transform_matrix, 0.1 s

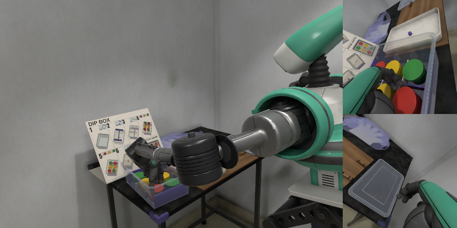R 354 -386 998, 1 -1 -100, 100 1 1, 66, tips 15 6 125, 24 88 126, 6 87 126, -10 40 66, -22 39 60. L 468 367 850, -1 0 -100, -57 82 0, 61, tips 15 -9 124, 24 -85 125, 6 -84 125, -10 -41 59, -22 -40 54. Base. Camera -221 845 1341, 74 -62 -24, -65 -76 -5
right matrix: -0.010 1.000 0.011 0.354 1.000 0.010 -0.005 -0.386 -0.005 0.011 -1.000 0.998; gripper: 0.066; thumb: 0.015 0.006 0.125; index: 0.024 0.088 0.126; middle: 0.006 0.087 0.126; ring: -0.010 0.040 0.066; little: -0.022 0.039 0.060
left matrix: -0.819 -0.574 -0.009 0.468 -0.574 0.819 -0.003 0.367 0.009 0.002 -1.000 0.850; gripper: 0.061; thumb: 0.015 -0.009 0.124; index: 0.024 -0.085 0.125; middle: 0.006 -0.084 0.125; ring: -0.010 -0.041 0.059; little: -0.022 -0.040 0.054
base: 0.000 0.000 0.000

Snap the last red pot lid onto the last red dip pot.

right index: 0.024 0.087 0.126; little: -0.021 0.039 0.060
left matrix: -0.821 -0.571 -0.012 0.468 -0.571 0.821 0.000 0.367 0.010 0.007 -1.000 0.857; ring: -0.010 -0.041 0.062; little: -0.022 -0.041 0.056
